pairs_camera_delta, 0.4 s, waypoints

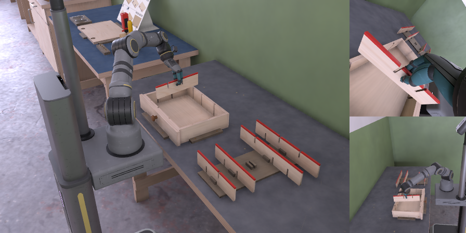R 12 -160 1734, 7 87 49, 55 38 -75, 2, tips 12 33 104, 20 47 105, 5 48 105. Base. Camera 1778, -4 -85 -53

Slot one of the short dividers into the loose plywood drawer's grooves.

position x=-22 y=-5 z=+32 rotation rx=+0.0 ry=+4.9 rz=+3.5 grip=-2 thumb thumb_x=+1 thumb_y=+11 thumb_z=-4 index index_x=-1 index_y=-5 index_z=-2 middle middle_x=+0 middle_y=-6 middle_z=-3 | base forward=+0 left=+0 turn_left=+0.0
